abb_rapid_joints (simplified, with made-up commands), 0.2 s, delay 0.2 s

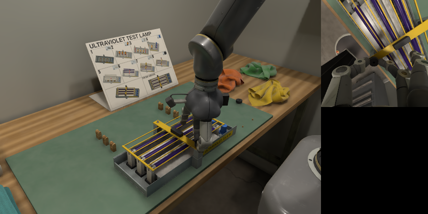R joints -11 11 -13 140 -6 33 29, 404 -12 112, 2 -2 -100, 75 -66 3, 21, tips 0 -25 175, 30 103 173, 0 19 177, -30 103 173. Torso joints 800. Base. Camera 82 494 565, 59 -63 -50, -72 -69 1
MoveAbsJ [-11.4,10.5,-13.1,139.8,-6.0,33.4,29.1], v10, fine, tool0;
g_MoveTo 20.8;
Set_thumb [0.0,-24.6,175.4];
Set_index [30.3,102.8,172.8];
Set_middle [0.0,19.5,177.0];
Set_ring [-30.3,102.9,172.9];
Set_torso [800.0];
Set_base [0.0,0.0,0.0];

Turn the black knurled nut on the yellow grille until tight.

MoveAbsJ [-13.8,10.5,-15.9,139.8,-4.8,33.7,43.3], v60, fine, tool0;
g_MoveTo 6.0;
Set_thumb [0.0,-13.7,172.4];
Set_index [30.3,97.7,174.5];
Set_middle [0.0,5.5,172.0];
Set_ring [-30.3,99.3,175.0];
